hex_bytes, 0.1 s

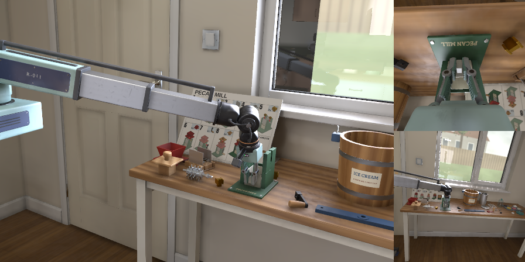R 198 496 1213, 13 97 22, -86 0 50, 13. Base. Camera 540, 1 26 96, 100 -3 0

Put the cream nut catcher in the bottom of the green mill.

800800800800800800EFF800800800
